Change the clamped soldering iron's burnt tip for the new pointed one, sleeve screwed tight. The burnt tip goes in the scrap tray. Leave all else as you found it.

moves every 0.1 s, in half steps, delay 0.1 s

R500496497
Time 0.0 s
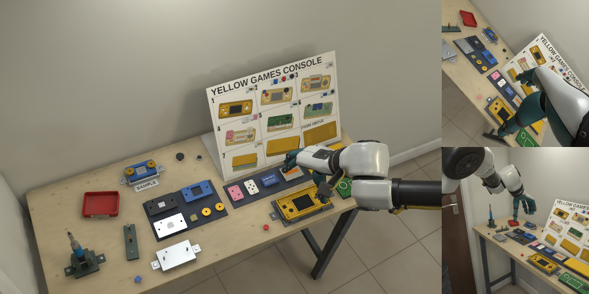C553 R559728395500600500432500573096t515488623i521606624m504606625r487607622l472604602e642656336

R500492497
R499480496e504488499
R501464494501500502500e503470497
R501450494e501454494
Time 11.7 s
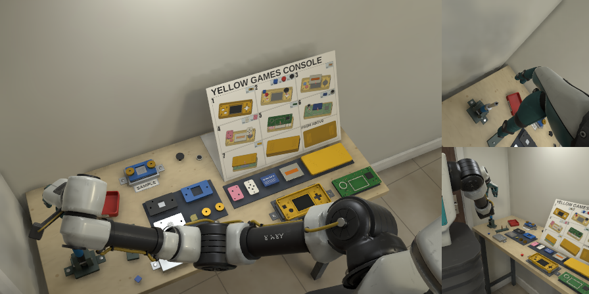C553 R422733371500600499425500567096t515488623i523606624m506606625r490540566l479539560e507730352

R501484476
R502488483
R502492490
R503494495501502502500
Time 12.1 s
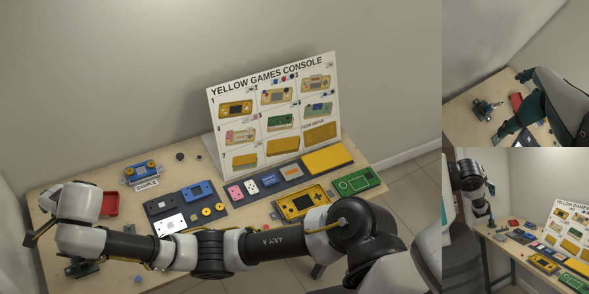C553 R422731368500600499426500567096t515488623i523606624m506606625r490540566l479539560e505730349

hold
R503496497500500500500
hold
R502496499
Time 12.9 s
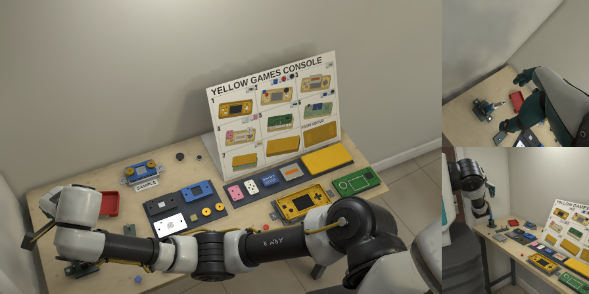C553 R422736368500600500430500571078t515500624i523590625m506594625r490540566l479539560e506731348

R500566503500526500500t500512500i500488500m500488500
R501570502501528502500t500512500i500488500m500488500
R503570500501528502500t500511500i500489500m500488500
R503564497500526500500t500510500i500495500m500490500
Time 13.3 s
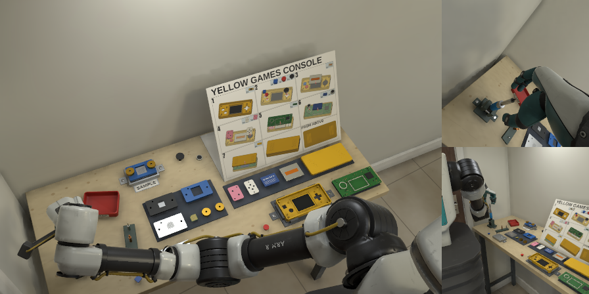C553 R421750369500600500444500583048t515514625i524576626m506579625r490540566l479539560e509734346

R503552497500522500500t500502500i500496500m500495500
R502538499t500503500m500497500
R503528497500506500500t500501500i500498500
R504520499t501512498i499494499m500494498r500501498l500500498
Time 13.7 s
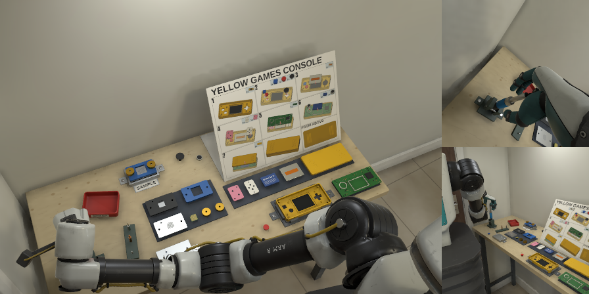C553 R421759369500600499453501588038t515519625i524572626m506572625r490540566l479539560e510736344

R504512499t500504499i500498499m500497499r500500499l500500499
R502504499t499500500i500502500m501501500l500500501
Rt499496501r500500501l500500501
R502496499
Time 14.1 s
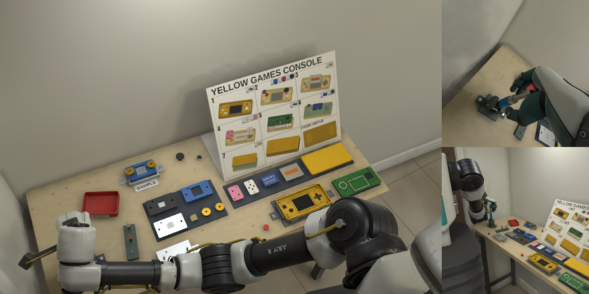C553 R421762369500600499453501588034t515523624i524572625m507571625r490540566l479539560e511736344

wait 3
R503494497
R503492497
R503492497
hold
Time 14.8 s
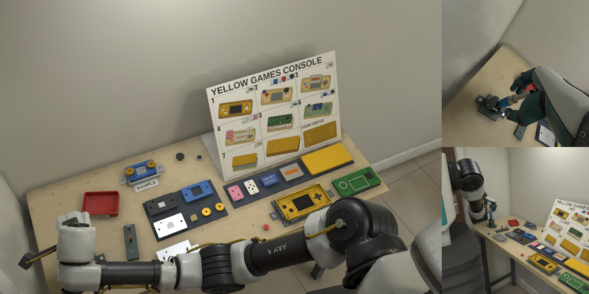C553 R422761369500600499453501588035t515522624i524572625m507572625r490540566l478539560e511736344

hold
Rt500503500i500498500m500498500
Rt500506500i500495500m500496500
Rm500496500
Rt500505500i500495500m500496500
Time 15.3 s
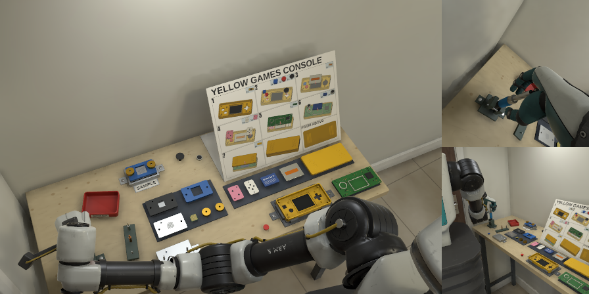C553 R422761369500600499453501588029t515526624i524569625m507569625r490540566l478539560e511736344

Rt500504500i500495500m500496500
Rt500504500i500495500m500496500
Rt500504500i500495500m500496500
Rt500504500i500495500m500496500
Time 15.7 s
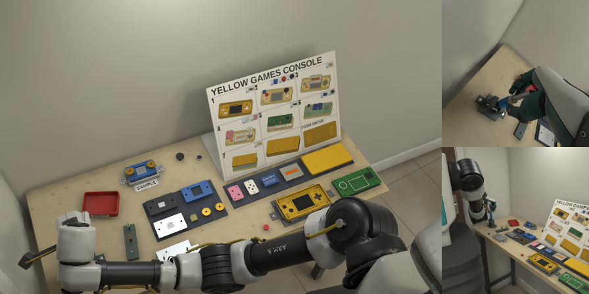C553 R422761369500600499453501588018t515531624i524563625m507564625r490540566l478539560e511736344

Rt500504500i500495500m500496500
Rt500505500i500499500m500495500
Rt500500499m500495500
Rt501508497i499495498m499497498r500500499
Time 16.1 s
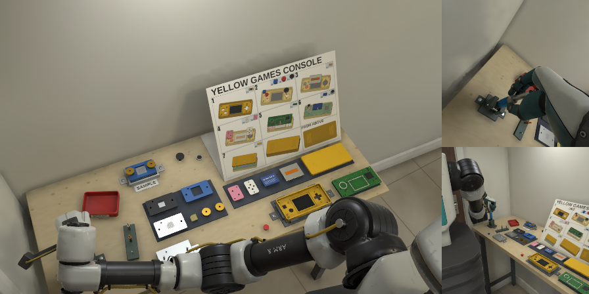C553 R422761369500600499453501588013t515533625i524561626m507560626r490540566l478539560e511736344

Rt502517494i498490497m499494497r500500497l501500497
R503496497t502520493i498489496m499493496
Rr500500497
Rm500492496r500500497l501501497
R504494499501498502500t502519493r500500497
